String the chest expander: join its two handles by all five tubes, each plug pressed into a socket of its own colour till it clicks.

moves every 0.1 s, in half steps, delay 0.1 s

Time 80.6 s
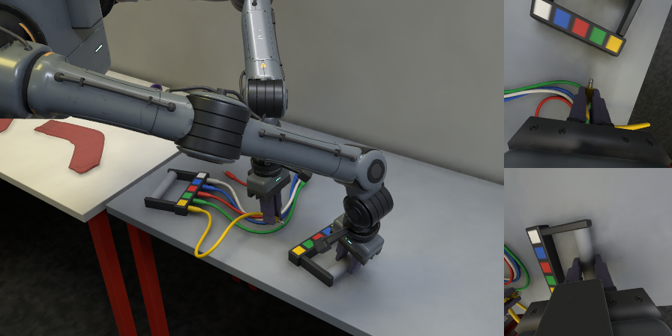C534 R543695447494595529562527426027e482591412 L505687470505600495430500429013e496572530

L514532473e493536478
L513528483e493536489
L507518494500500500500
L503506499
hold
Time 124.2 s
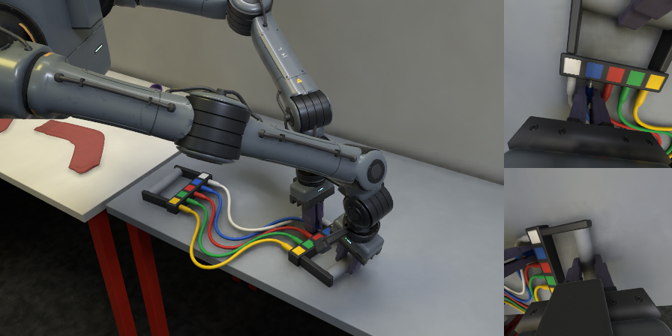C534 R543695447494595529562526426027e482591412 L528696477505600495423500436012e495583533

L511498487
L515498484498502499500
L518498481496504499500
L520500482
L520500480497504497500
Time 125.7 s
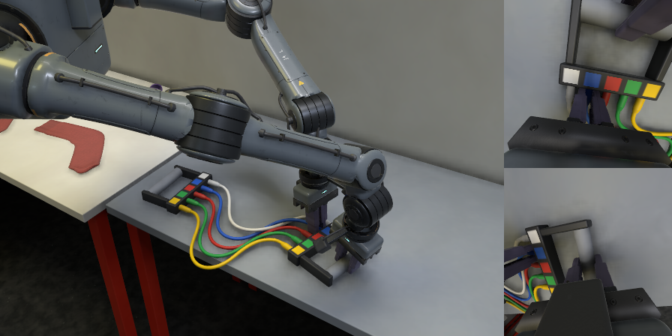C534 R543695448493595529562527427027e482591412 L529696475505600494424500435012e495584531

hold
hold
R504500495500502500513 L497500503501500503513
hold
hold
hold
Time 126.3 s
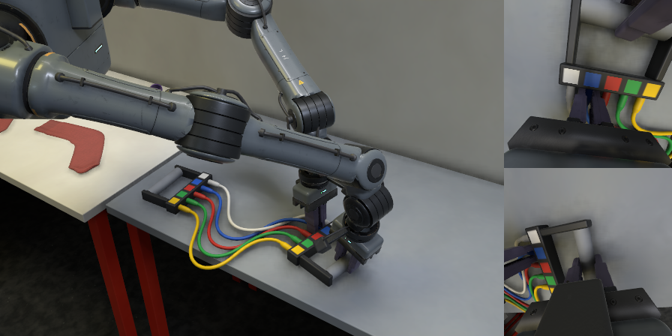C534 R543695448493595530563527427029e482591413 L529696475504600495424500435017e495584531

hold
R500500500500502500500
R501492498 L502492501
R502480494 L499478502
R504460489500500500540 L498458506500500500540
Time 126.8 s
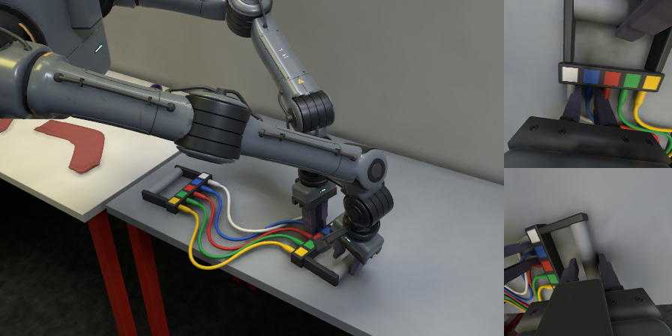C534 R543693447494595530562527426040e482589410 L529694476504600495424500435025e495582532

R506442485 L495442509500500500540
R505428487 L487430517500500500540
R505418493 L478426526500500500538
R506418500 L474430531
R506428502e506448485 L475440531
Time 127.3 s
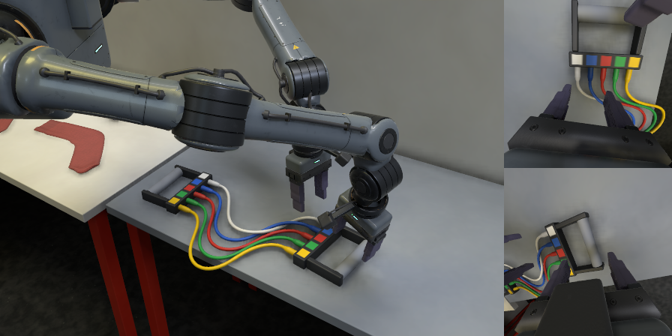C534 R545673444494595529562527426080e483576400 L524675481505600495424500435065e497570545

R504444501 L480454525
R502462501 L484468515
R500480500 L490482509
R500492500
hold
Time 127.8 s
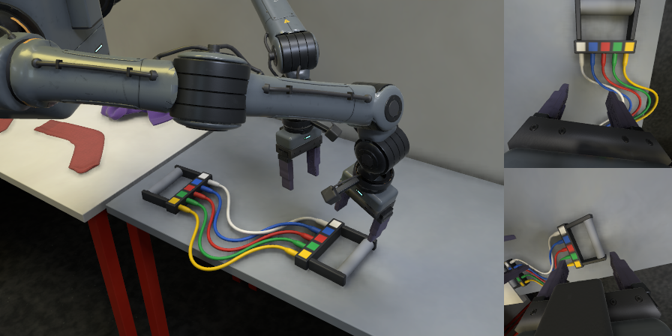C534 R545664444494595530562527426080e483570399 L521667485504600495424500435070e496564551

hold
hold
hold
hold
hold
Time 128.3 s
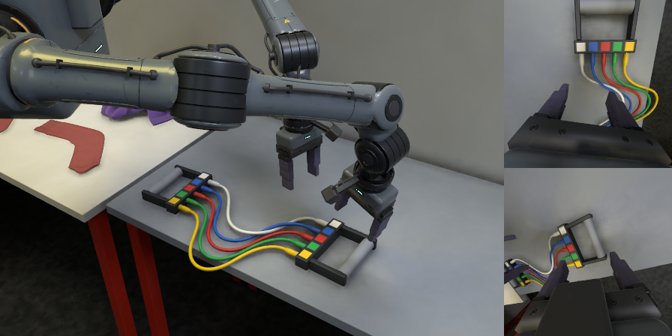C534 R545664444494595530562527426080e483570399 L521667485504600495424500435070e496564551

hold
hold
hold
hold
hold
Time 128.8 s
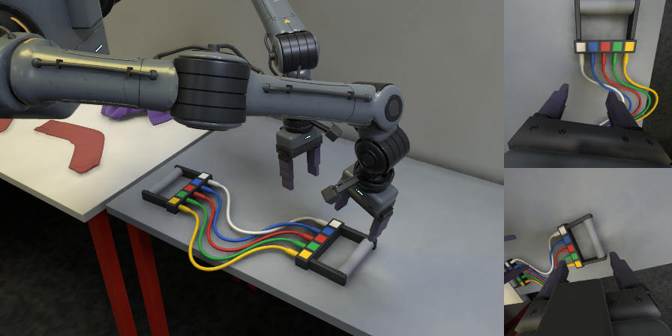C534 R545664444494595530562527426080e483570399 L521667485504600495424500435070e496564551

done
